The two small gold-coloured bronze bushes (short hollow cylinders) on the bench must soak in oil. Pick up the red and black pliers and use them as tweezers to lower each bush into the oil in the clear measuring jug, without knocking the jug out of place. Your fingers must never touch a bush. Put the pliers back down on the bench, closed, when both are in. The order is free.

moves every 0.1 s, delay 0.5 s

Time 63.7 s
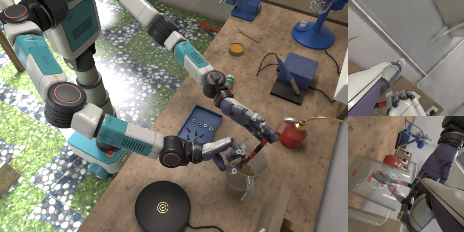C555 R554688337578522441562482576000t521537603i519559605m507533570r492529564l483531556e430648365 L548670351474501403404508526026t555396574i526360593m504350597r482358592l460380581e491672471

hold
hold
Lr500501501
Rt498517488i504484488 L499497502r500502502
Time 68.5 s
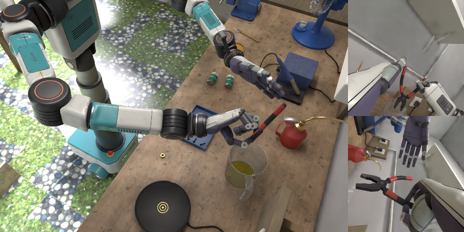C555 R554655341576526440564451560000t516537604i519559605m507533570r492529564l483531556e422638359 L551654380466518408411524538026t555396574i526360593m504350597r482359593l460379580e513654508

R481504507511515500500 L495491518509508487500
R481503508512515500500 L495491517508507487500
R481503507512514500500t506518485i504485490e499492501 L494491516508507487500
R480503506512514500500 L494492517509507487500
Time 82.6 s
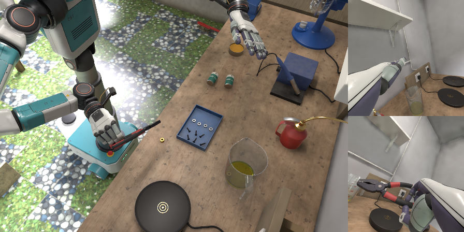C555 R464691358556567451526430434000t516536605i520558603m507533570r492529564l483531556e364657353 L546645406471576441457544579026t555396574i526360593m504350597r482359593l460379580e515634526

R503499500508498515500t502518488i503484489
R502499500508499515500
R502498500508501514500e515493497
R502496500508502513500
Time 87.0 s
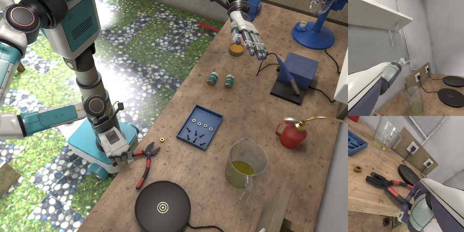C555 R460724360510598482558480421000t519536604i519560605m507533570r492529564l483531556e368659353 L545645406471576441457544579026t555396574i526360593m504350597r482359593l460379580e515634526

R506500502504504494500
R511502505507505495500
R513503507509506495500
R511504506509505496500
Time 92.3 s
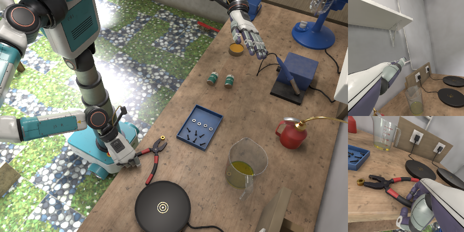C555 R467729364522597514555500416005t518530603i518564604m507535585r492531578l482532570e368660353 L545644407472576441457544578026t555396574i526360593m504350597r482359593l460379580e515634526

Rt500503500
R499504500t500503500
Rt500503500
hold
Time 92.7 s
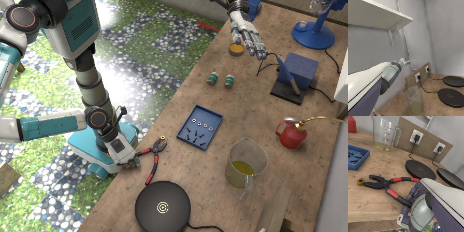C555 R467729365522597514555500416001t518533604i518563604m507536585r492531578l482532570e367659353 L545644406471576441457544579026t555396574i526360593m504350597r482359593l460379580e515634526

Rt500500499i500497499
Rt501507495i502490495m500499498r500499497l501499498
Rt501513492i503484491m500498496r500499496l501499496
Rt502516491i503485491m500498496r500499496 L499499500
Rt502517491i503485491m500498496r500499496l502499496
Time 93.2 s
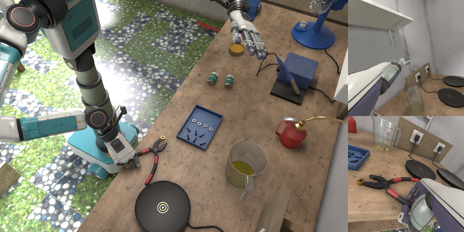C555 R467729365522597514555500416000t518536604i518564604m507536585r492531578l482532570e367659353 L545644406471576441457544579026t555396574i526360593m504350597r482359593l460379580e515634526

R499503501m500499496r500499496l502500496 L500500500
Rm500499496r500499496l501500496 L500500499
Rm500499496r500499496l501499496
R499504500m500499496r500499496l500499496 L500500499
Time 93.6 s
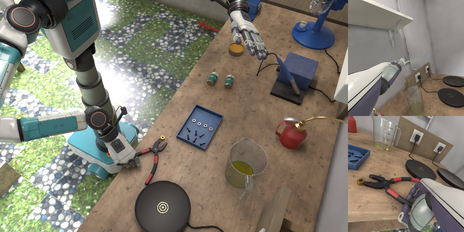C555 R467730365522597514555500416000t518537603i520561603m507534582r492530575l483531567e368660353 L545644407472576441457544578026t555396574i526360593m504350597r482359593l460379580e515634526

Rm500499496r500499496
Rm500500496r500499496l500500498 L500500500
R499503500i503484490r500499496l500501498 L500500501
R499500499497501502500
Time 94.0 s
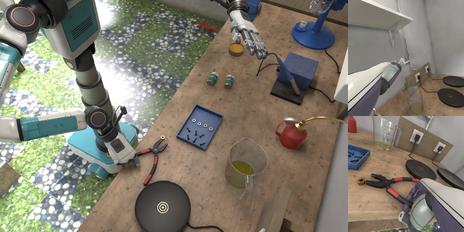C555 R467730365522597514555500416000t518538603i519561603m507532577r492529571l484531562e367659353 L545644406471576441457544579026t555396574i526360593m504350597r482359593l460379580e515634526

R498496498495502503500t501516490m500501497r500500497
R497490498493503504500
R497485498492503505500t500512492i501488493m500500498r500501498 L499499500
R497486498491502505500t500509494i500490495r500501498l500500499
R496488500491501504500t501507495i500493496r500501498
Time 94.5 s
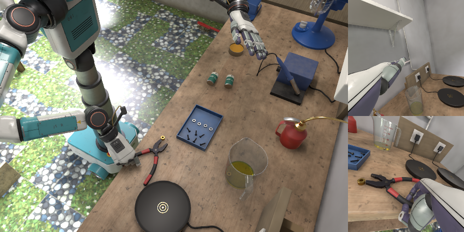C555 R466730365520597513554500416000t519538603i520561604m507532572r492528566l483531557e368660353 L545644406471576441457544579026t555396574i526360593m504350597r482359593l460379580e515634526

R493491502490501503500t501509494i501490494r500501498l501500500
R491494504490500502500t501510494i502488492
R491497504491499501500t501512494i502486491
R493499504492498501500t501513492i503484489
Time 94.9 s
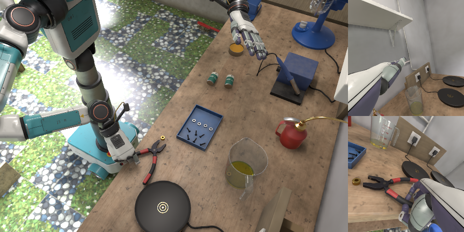C555 R465725363514599501551494414000t518538604i520561605m507532570r492528565l483531557e371660353 L545644406471576441457544579026t555396574i526360593m504350597r482359593l460379580e515634526

R495501503494499501500t501515491i504483488l500500501
R498504502i504482487
R500505501
R500504501
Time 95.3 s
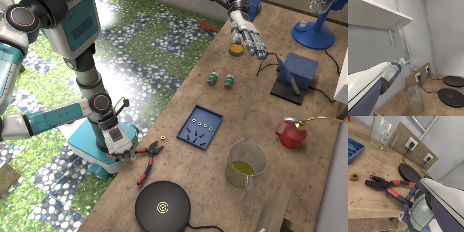C555 R462722363510599487552483416000t518538603i518562605m507532569r493529564l483531556e372661353 L546645406471576441457544579026t555396574i526360593m504350597r482359593l460379580e515634526

R500502501
hold
hold
hold
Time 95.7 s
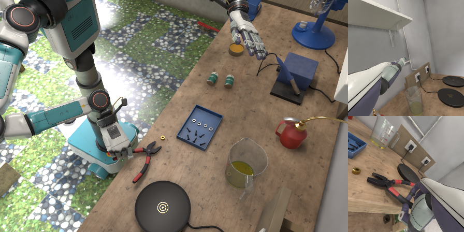C555 R460724364509598482553480417000t519538603i519561605m507532569r492529564l483531556e372663353 L546645406471576441457544579026t555396574i526360593m504350597r482359593l460379580e515634526

R501497503498499499500 L498499500
R503496505
R506497508498498499500
R508497509497498499500
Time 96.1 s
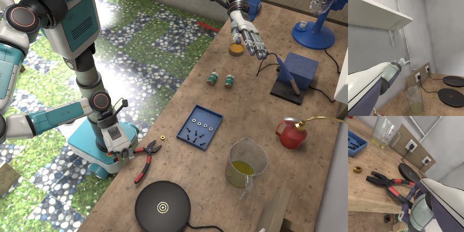C555 R460725364509598482553480417000t519538603i519561605m507532569r492529564l483531556e373663353 L546645406471576441457544578026t555396574i526360593m504350597r482359593l460379580e515634526

R507498509
R506499508
R505499506
R504499506e508500500
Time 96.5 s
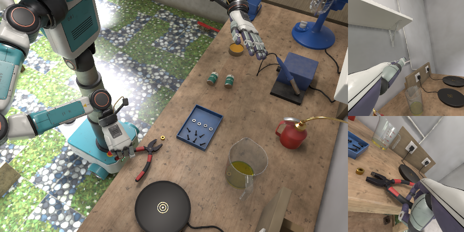C555 R462724366511597480554477419000t519538603i519561605m507532569r492529564l483531556e375665353 L545644406471576441457544579026t555396574i526360593m504350597r482359593l460379580e515634526

R503498504
hold
L500500500
R499499500
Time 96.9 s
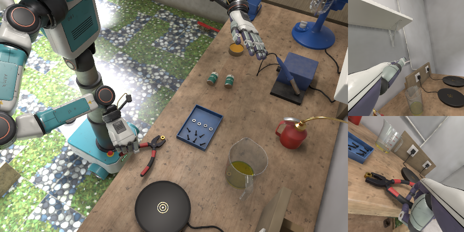C555 R465724369511597478554476420000t518538603i519561605m507532569r492529564l483531556e379667354 L545644406471576441457544579026t555396574i526360593m504350597r482359593l460379580e515634526

hold
R499499501498500500500
R500499501496500500500 L499499500
R501500501493500501500 L500500499
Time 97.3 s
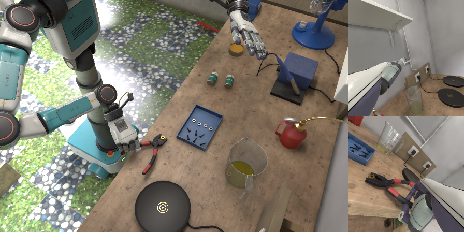C555 R466724370511597478554476420000t518538603i519561605m507532569r492529564l483531556e380667354 L545644406471576441457544579026t555396574i526360593m504350597r482359593l460379580e515634526

R500500501492501502500
R500499501492501502500
R500499502492500501500
R499500502494500500500t502515492i504482486
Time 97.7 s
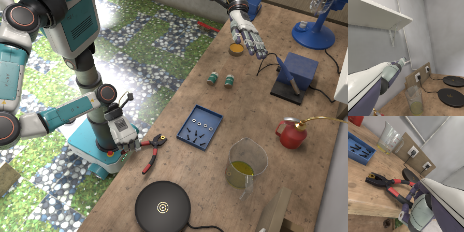C555 R466724370511596475554473420000t518538603i519561605m507532569r492529564l483531556e381667354 L545644406471576441457544579026t555396574i526360593m504350597r482359593l460379580e515634526

R499500503495499500500
R498500503496499500500
R498500503497499499500
R498500502497499499500
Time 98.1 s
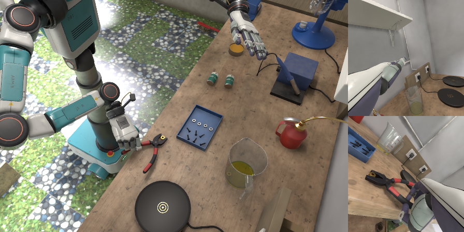C555 R466724370508593465554467423000t518538603i519561605m507532569r492529564l483531556e384670355 L545644406471576441457544579026t555396574i526360593m504350597r482359593l460379580e515634526

R498500502497499499500
R498499502497499499500
R498499502497498499500t500514493
R498500502497498498500
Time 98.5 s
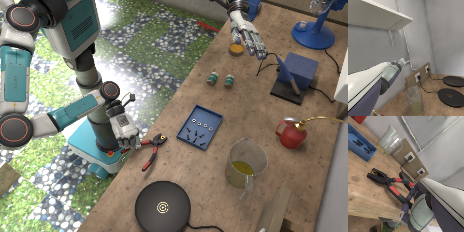C555 R465724371509591459555461426000t519538603i518561605m507532569r492529564l483531556e386672356 L545644406471576441457544579026t555396574i526360593m504350597r482359593l460379580e515634526

R498500502497498498500
R499499502497498498500
R499499502497499498500
R498500502497499498500
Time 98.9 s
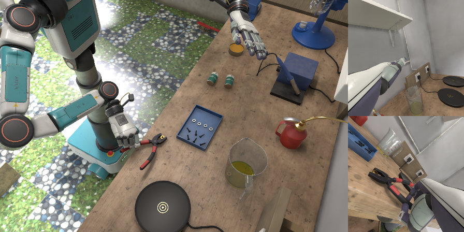C555 R465724372512589455556457429000t519538603i518561605m507532569r492529564l483531556e386673356 L545644406471576441457544579026t555396574i526360593m504350597r482359593l460379580e515634526

R497500502497498498500
R497499502496498498500
R499499501496498498500
R500499501497498498500
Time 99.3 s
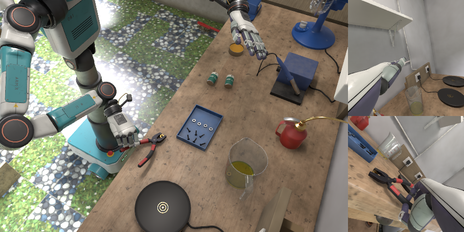C555 R465724372516586452556452432000t519538603i518561605m507532569r492529564l483531556e385674357 L546645406471576441457544579026t555396574i526360593m504350597r482359593l460379580e515634526

R499499502497499498500
R498498502497499498500
R498499502497499498500
R498499502496499498500
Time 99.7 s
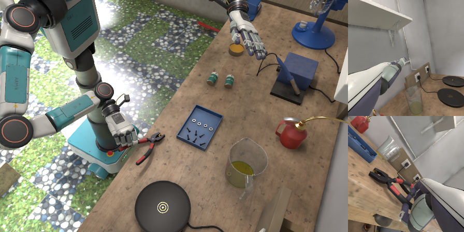C555 R464724373519584449556448435000t519538603i518561605m507532569r492529564l483531556e384674357 L545644406471576441457544579026t555396574i526360593m504350597r482359593l460379580e515634526

R498499502496499498500
R498498502496499498500e502499499
R498498501496499498500
R498497501496498497500
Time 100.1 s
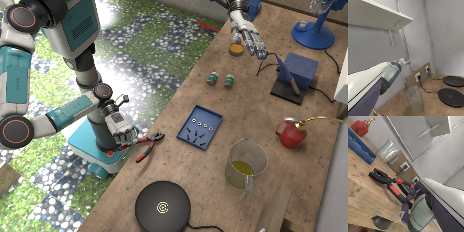C555 R464724373523581446555444439000t519538603i518561605m507532569r492529564l483531556e384675357 L545644406471576441457544579026t555396574i526360593m504350597r482359593l460379580e515634526

R498497502495498497500
R498496502495499497500
R499496502495499497500i504482485
R499497501495499497500
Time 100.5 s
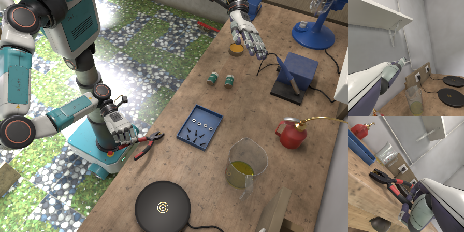C555 R463723373526577441554438443000t519538603i518561605m507532569r492529564l483531556e384675358 L545644406471576441457544579026t555396574i526360593m504350597r482359593l460379580e515634526

R498497501495498497500
R498497501495498496500
R498497501495497495500
R499498501496497495500
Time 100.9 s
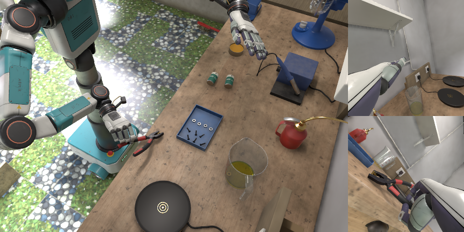C555 R463722374531571437552432449000t519538603i518561605m507532569r492529564l483531556e384677358 L545644406471576441457544579026t555396574i526360593m504350597r482359593l460379580e515634526

R498498500496497494500 L499499501
R499498500496496494500e491504502
R499498499497496494500 L500500498
R498498499497497494500i503484488
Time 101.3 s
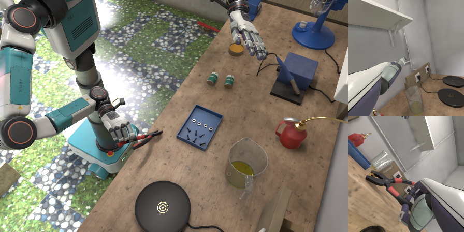C555 R463721374538564433549425456000t519537603i519560604m507532569r492529564l483531556e383677358 L546645406471576441457544579026t555396574i526360593m504350597r482359593l460379580e515634526

R499498499497497494500
R499498500498496493500
R499497500498496493500t502517490i503485489
R499496500501496492500
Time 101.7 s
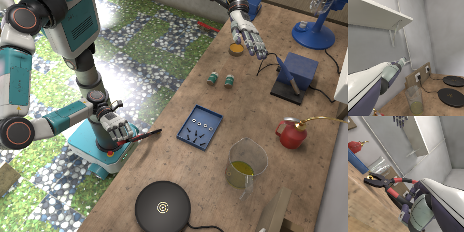C555 R462720374546557432545419462000t518537604i520559603m507532569r492529564l483531556e380678359 L546645406471576441457544579026t555396574i526360593m504350597r482359593l460379580e515635526

R500494499504496490500
R500491498507497488500
R499488498509497486500
R499483498508496486500
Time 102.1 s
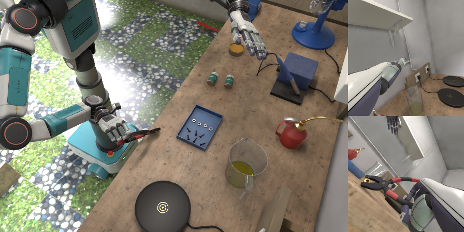C555 R462719374555549433538413468000t516536604i519559602m507532569r492529564l483531556e378678359 L545645406471576441457544579026t555396574i526360593m504350597r482359593l460379580e515635526

R500477498507496486500t508517490i502487491
R501470498506496485500
R502466498505496485500
R502464498504496486500t510517489e496487495
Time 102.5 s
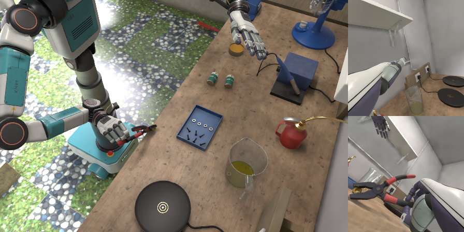C555 R463715373567544441524411461000t512536604i520558602m507532569r492529564l483531556e375677359 L545645406471576441457544579026t555396574i526360593m504350597r482359593l460379580e515635526

R502465498504496487500
R502470498503497489500
R501478499502498491500
R500488499501499495500t510518488
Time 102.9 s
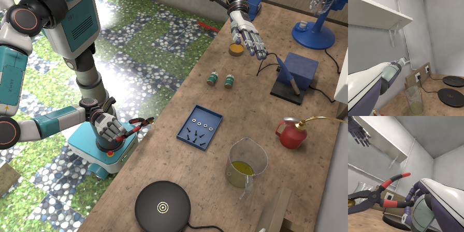C555 R464705372578535448510412454000t511537604i520558602m507532569r492529564l483531556e373674358 L545644406471576441457544579026t555396574i526360593m504350597r482359593l460379580e515635526

R500496500
hold
hold
R510496497500503499500t511518488i502488492 L495499491
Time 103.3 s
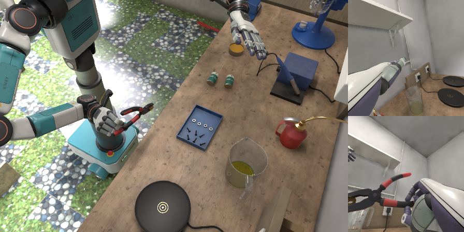C555 R465690372586522454496414450000t512537604i520558603m507532569r492529564l483531556e370669356 L545644406471576441457544579026t555396574i526360593m504350597r482359593l460379580e515635526

R521491494498507498500 L490498481e500492486
R532487491497511497500 L487498471500499500500
R541486488497513496500 L486499465
R545485488497513496500e542524513 L485499463500498500500
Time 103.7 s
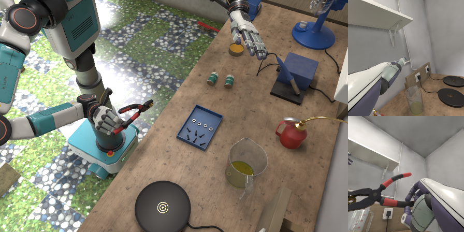C555 R465689372587521455495414450000t512537604i520558603m507532569r492529564l483531556e370669355 L546645406471576441457544579026t555396574i526360593m504350597r482359593l460379580e515635526

R545484489496513496500t507519487i503489493e538530520 L484499463
R543485488496514496500e539529523 L482498463500498500500
R543485487496514496500e542524525 L482498463
R544485487496514497500e546515525 L483499462500498500500
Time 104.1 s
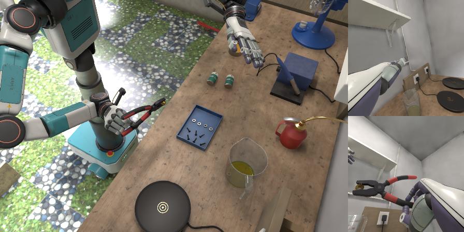C555 R476685368581517443486412454000t516536605i519558603m507532569r492529564l483531556e379673356 L541644396472576441456544578026t555396574i526360593m504350597r482359593l460379580e515632520

R542486486497513497500e548504523 L483500462
R539490481498510497500e543497519 L483503464
R537495475498506498500e536493515 L484508466
R534500470e529491512 L484512467
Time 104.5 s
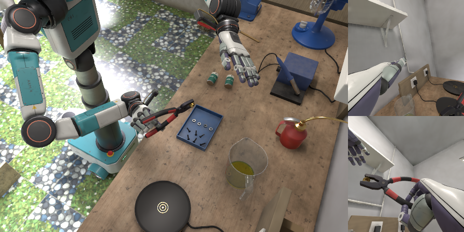C555 R498677361566507425470411465000t519536604i519558603m507532569r492529564l483531556e402687367 L533644377473576441454544577026t555396574i526360593m504350597r482359593l460379580e512627502

R531503466e526490511 L484514469
R529505466500500500500 L485516471
R526505469 L487517474
R518506479499499502500 L489520481499499501500
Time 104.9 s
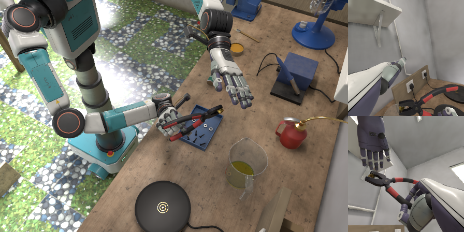C555 R516673352553501415462411474000t520536604i519558603m507532569r492529564l483531556e422687376 L526646361473576441453544577026t555396574i526360593m504350597r482359593l460379580e507626487

R509507489498499504500 L490522488
R504507496498499505500t502519487 L491521495499500502500
R501505500497499507500 L493518499499500503500
R500503501495500510500 L498511500499500503500
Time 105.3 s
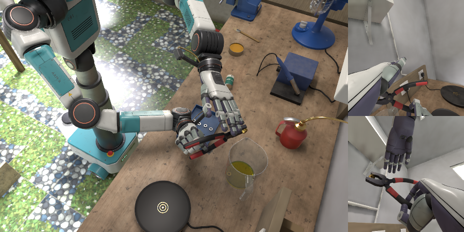C555 R529676337552501415461411475000t521536604i519559603m507532569r492529564l483531556e434682383 L520653348473576441453544577026t555396574i526360593m504350597r482359593l460379580e501631474

R500502499493500513500 L501506500498500503500
R500500499492500514500 L502501501498500504500
R501498501492499515500 L503499502499500504500
R502498502492499515500 L503499502499500504500
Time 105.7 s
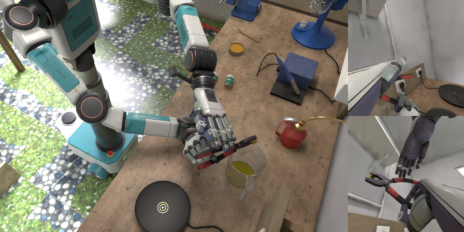C555 R532679334553502415469407479000t520536604i519559603m507532569r492529564l483531556e436682384 L516662344471574439451543576026t555396574i526360593m504350597r482359593l460379580e499637471

R501498501491499515500 L503499502498500504500
R501498500491498515500 L504498501498499504500
R503498500492498514500 L505498501498498504500
R503498500492497514500e491489486 L504499501498498504500
